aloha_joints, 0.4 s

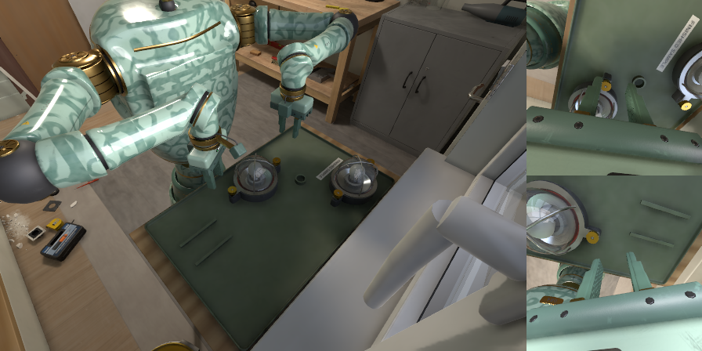R joints 104 40 -93 129 126 -105 94, 365 -131 148, 0 1 -100, 47 -88 0, 36. L joints 100 43 -90 129 127 -109 -139, 374 146 147, 1 0 -100, 98 18 1, 36. Torso joints 306. Base. Camera 758 -354 649, -47 47 -75, 71 70 0
[1.754, 0.746, -1.574, 2.244, 2.209, -1.906, -2.423, 0.32, 1.812, 0.696, -1.629, 2.252, 2.204, -1.838, 1.645, 0.33, 0.306, 0.000, 0.000, 0.000]

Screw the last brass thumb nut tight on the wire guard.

[1.788, 0.776, -1.567, 2.247, 2.262, -1.929, -2.438, 0.32, 1.846, 0.737, -1.625, 2.262, 2.255, -1.859, 1.622, 0.33, 0.306, 0.000, 0.000, 0.000]
